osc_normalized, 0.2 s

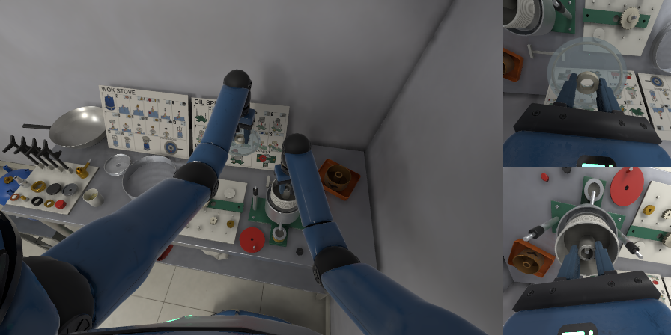R 561 -31 210, 0 0 -100, -36 93 0, 30. L 686 156 300, 0 0 -100, 10 100 0, 38. Base. Camera 103 13 951, 58 10 -81, 17 -98 0

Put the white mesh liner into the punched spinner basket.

[0.004, 0.001, -0.124, 0.000, 0.000, 0.000, 0.99, 0.000, 0.000, 0.000, 0.000, 0.000, 0.000, 0.99, 0.000, 0.000, 0.000]
